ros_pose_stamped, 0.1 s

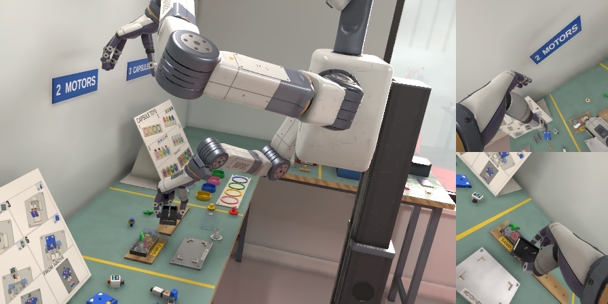R 458 54 102, 1 0 -100, 97 26 1, 29, tips 15 15 124, 15 73 125, 6 45 63, -10 43 56, -22 42 51. L 568 126 514, 0 0 -100, -100 0 0, 96, tips 15 12 123, 21 -106 124, 4 -106 125, -13 -107 122, -28 -104 102. Camera 133 1205 688, 14 -94 -30, -97 -19 13
right_pose: {position: {x: 0.4581, y: 0.0538, z: 0.1019}, orientation: {x: 0.608, y: 0.794, z: 0.004, w: 0.004}}
right_gripper: {position: 0.0286}
right_thumb: {thumb_x: 0.0151, thumb_y: 0.0151, thumb_z: 0.1243}
right_index: {index_x: 0.0151, index_y: 0.0727, index_z: 0.1254}
right_middle: {middle_x: 0.0062, middle_y: 0.0446, middle_z: 0.0626}
right_ring: {ring_x: -0.0101, ring_y: 0.0429, ring_z: 0.0560}
right_little: {little_x: -0.0219, little_y: 0.0416, little_z: 0.0514}
left_pose: {position: {x: 0.5680, y: 0.1258, z: 0.5142}, orientation: {x: 0.707, y: -0.707, z: 0.000, w: 0.001}}
left_gripper: {position: 0.0960}
left_thumb: {thumb_x: 0.0150, thumb_y: 0.0120, thumb_z: 0.1231}
left_index: {index_x: 0.0211, index_y: -0.1057, index_z: 0.1242}
left_middle: {middle_x: 0.0040, middle_y: -0.1062, middle_z: 0.1253}
left_ring: {ring_x: -0.0126, ring_y: -0.1069, ring_z: 0.1215}
left_little: {little_x: -0.0282, little_y: -0.1044, little_z: 0.1022}

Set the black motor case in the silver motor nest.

right_pose: {position: {x: 0.4061, y: 0.0732, z: 0.0929}, orientation: {x: 0.672, y: 0.741, z: -0.001, w: 0.000}}
right_gripper: {position: 0.0132}
right_thumb: {thumb_x: 0.0158, thumb_y: 0.0293, thumb_z: 0.1222}
right_index: {index_x: 0.0171, index_y: 0.0577, index_z: 0.1223}
right_ring: {ring_x: -0.0103, ring_y: 0.0432, ring_z: 0.0557}
right_little: {little_x: -0.0212, little_y: 0.0408, little_z: 0.0516}
left_pose: {position: {x: 0.5678, y: 0.1259, z: 0.5143}, orientation: {x: 0.707, y: -0.707, z: 0.000, w: 0.000}}
